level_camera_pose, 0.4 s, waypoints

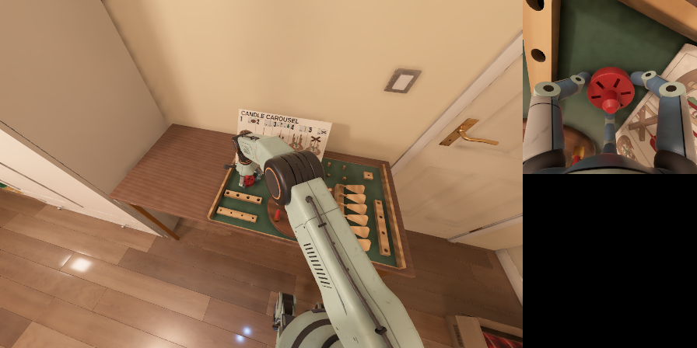R -67 719 494, 0 100 0, 40 0 92, 65, tips 0 -39 147, 36 21 147, -36 21 147. Base. Camera 743, 0 81 59, 100 0 0
R483680373500600500540500592065t500500500i500500500m500500500 B500500500

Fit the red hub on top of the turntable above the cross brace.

R483679373500600500540500592048t500512497i485491496m515491496
